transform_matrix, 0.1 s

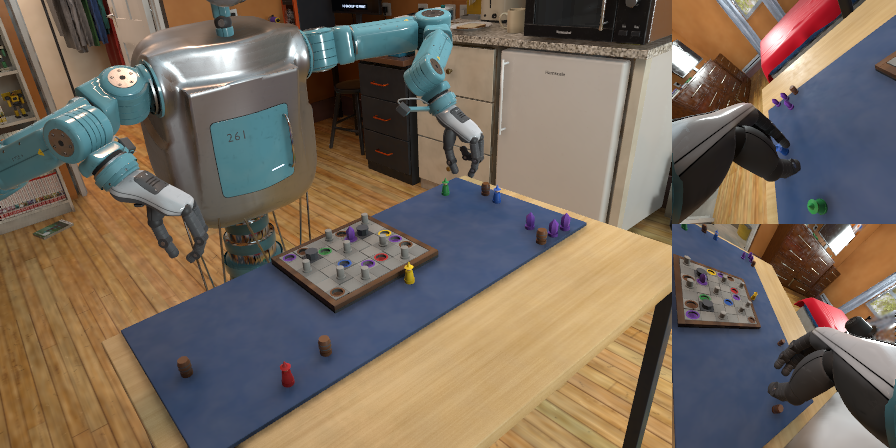R 512 -311 948, 0 0 -100, 79 62 0, 21, tips 15 29 124, 24 65 125, 6 65 125. L 502 324 871, 0 0 -100, -97 -23 0, 12, tips 15 -28 125, 15 -66 126, 7 -43 74. Base. Camera 1234 -482 1341, -74 47 -48, 58 81 -11
right matrix: -0.618 0.786 0.002 0.512 0.786 0.618 0.000 -0.311 -0.001 0.002 -1.000 0.948; gripper: 0.021; thumb: 0.015 0.029 0.124; index: 0.024 0.065 0.125; middle: 0.006 0.065 0.125
left matrix: 0.229 -0.973 0.002 0.502 -0.973 -0.229 -0.002 0.324 0.002 -0.002 -1.000 0.871; gripper: 0.012; thumb: 0.015 -0.028 0.125; index: 0.015 -0.066 0.126; middle: 0.007 -0.043 0.074
base: 0.000 0.000 0.000

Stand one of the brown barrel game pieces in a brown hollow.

right matrix: -0.619 0.785 0.002 0.512 0.785 0.619 -0.003 -0.311 -0.003 0.000 -1.000 0.947; gripper: 0.020; middle: 0.006 0.064 0.125
left matrix: 0.350 -0.937 0.002 0.507 -0.937 -0.350 -0.001 0.372 0.002 -0.001 -1.000 0.867; thumb: 0.015 -0.027 0.125
